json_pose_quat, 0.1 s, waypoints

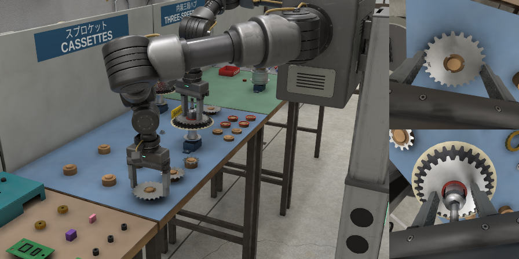R 467 9 125, 0 0 -100, 97 -25 0, 54. L 421 353 31, 0 0 -100, 100 2 0, 95. Base. Camera -190 1253 648, 43 -82 -38, -89 -46 0
{"right": {"position": [0.467, 0.009, 0.125], "rotation": [0.000, -0.790, -0.613, 0.002], "gripper": 0.054}, "left": {"position": [0.421, 0.353, 0.031], "rotation": [0.001, -0.700, -0.714, 0.001], "gripper": 0.095}, "base": [0.000, 0.000, 0.000]}

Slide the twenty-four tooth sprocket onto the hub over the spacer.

{"right": {"position": [0.467, 0.000, 0.155], "rotation": [-0.001, -0.790, -0.613, 0.002]}, "left": {"position": [0.423, 0.338, 0.075], "rotation": [0.001, -0.697, -0.717, 0.000], "gripper": 0.085}}
